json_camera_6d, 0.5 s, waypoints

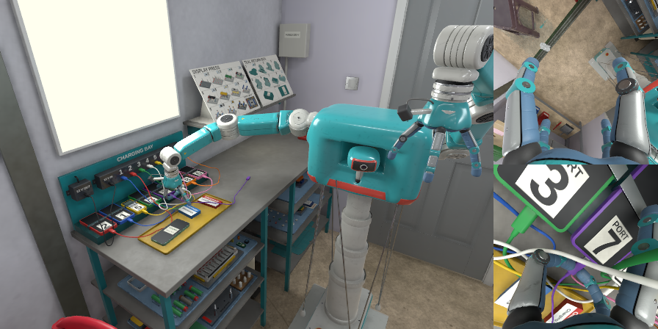R -332 148 1359, -7 84 54, 56 -41 72, 7, tips 0 -10 111, 98 0 107, 0 10 111, -98 0 106. L 367 -4 596, 1 91 42, -84 -23 50, 126, tips 0 73 123, 73 0 123, 0 -73 123, -73 0 123. Base. Camera 741, -2 -91 -42
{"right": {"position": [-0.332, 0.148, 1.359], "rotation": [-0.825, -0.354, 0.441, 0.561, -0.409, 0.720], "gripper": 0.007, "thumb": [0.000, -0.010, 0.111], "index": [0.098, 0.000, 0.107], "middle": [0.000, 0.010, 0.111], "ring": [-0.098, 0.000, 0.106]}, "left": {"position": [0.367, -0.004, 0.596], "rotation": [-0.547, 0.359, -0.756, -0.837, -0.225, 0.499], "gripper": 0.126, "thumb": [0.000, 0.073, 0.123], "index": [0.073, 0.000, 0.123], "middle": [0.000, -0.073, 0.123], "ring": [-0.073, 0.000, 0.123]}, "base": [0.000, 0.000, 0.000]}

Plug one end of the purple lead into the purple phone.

{"right": {"position": [-0.326, 0.150, 1.357], "rotation": [-0.819, -0.366, 0.443, 0.569, -0.413, 0.711], "gripper": 0.000, "thumb": [0.000, 0.001, 0.102], "index": [0.098, 0.000, 0.106], "middle": [0.000, -0.006, 0.097], "ring": [-0.098, 0.000, 0.107]}, "left": {"position": [0.367, -0.005, 0.596], "rotation": [-0.547, 0.361, -0.755, -0.837, -0.221, 0.501], "gripper": 0.126, "thumb": [0.000, 0.073, 0.123], "index": [0.073, 0.000, 0.123], "middle": [0.000, -0.073, 0.123], "ring": [-0.073, 0.000, 0.123]}, "base": [0.000, 0.000, -0.001]}
